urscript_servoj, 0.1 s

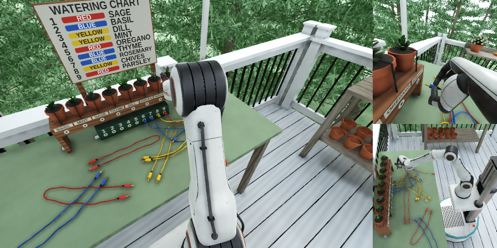R joints 20 28 100 -92 41 130, 709 -365 126, 45 -19 -87, -1 -98 21, 0, tips 24 52 155, 26 79 156, 10 65 88, -14 62 79, -32 60 71. Torso joints 471. Base. Head -33 44. Camera 11 111 721, 61 -39 -69, -54 -84 0
servoj([0.3487, 0.4805, 1.7462, -1.6019, 0.7224, 2.2675])
rq_move(255)
set_thumb([0.024, 0.052, 0.155])
set_index([0.026, 0.079, 0.156])
set_middle([0.010, 0.065, 0.088])
set_ring([-0.014, 0.062, 0.079])
set_little([-0.032, 0.060, 0.071])
set_torso([0.471])
set_base([0.000, 0.000, 0.0000])
set_head([-0.5712, 0.7664])

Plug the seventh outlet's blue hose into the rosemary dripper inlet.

servoj([0.3488, 0.4805, 1.7457, -1.6007, 0.7221, 2.2659])
rq_move(254)
set_thumb([0.025, 0.062, 0.150])
set_index([0.028, 0.069, 0.150])
set_middle([0.010, 0.065, 0.087])
set_ring([-0.015, 0.062, 0.078])
set_base([0.000, 0.000, 0.0001])
